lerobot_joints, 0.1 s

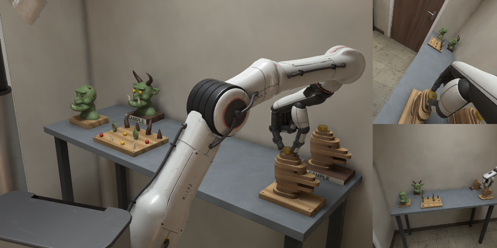R joints 35 28 63 1 111 -128, 616 -226 1034, -1 0 -100, 53 85 -1, 11, tips 21 41 176, 24 86 176, 9 61 97, -13 57 86, -29 57 77. Torso joints 384. Base. Camera -526 -307 1513, 89 30 -35, 32 -95 -1
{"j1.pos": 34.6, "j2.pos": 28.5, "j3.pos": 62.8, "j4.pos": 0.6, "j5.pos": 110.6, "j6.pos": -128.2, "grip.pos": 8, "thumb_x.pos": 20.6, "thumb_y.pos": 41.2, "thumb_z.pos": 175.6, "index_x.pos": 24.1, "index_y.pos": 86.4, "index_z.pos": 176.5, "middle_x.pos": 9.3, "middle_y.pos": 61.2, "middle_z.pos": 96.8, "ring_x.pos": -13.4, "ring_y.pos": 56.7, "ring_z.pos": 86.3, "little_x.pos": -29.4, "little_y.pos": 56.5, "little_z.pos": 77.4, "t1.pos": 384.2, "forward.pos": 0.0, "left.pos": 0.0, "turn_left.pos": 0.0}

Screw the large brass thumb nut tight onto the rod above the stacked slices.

{"j1.pos": 35.1, "j2.pos": 24.7, "j3.pos": 68.5, "j4.pos": 5.3, "j5.pos": 102.2, "j6.pos": -119.9, "grip.pos": 0, "thumb_x.pos": 24.4, "thumb_y.pos": 70.1, "thumb_z.pos": 166.7, "index_x.pos": 26.4, "index_y.pos": 61.8, "index_z.pos": 167.6, "middle_x.pos": 9.3, "middle_y.pos": 61.2, "middle_z.pos": 92.8, "ring_x.pos": -14.4, "ring_y.pos": 57.7, "ring_z.pos": 82.3, "little_x.pos": -29.4, "little_y.pos": 57.5, "little_z.pos": 74.4, "t1.pos": 384.1, "forward.pos": -0.1, "left.pos": -0.1, "turn_left.pos": 0.0}
